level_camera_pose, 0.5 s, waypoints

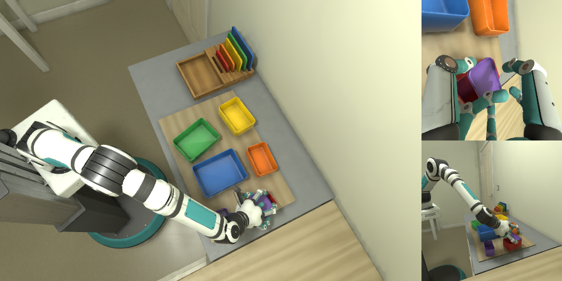R 218 1005 113, 62 67 41, 70 -23 -68, 93, tips 0 -57 147, 43 -14 147, 27 37 147, -37 48 147, 17 6 113. Base. Camera 1104, 2 94 35, 100 -2 0
R555751278562567541570477432093t500500500i500500500m500500500r500500500l500500500 B500500500

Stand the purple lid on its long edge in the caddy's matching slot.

R548736302550576541584468456077t500513499r508483498l500500501
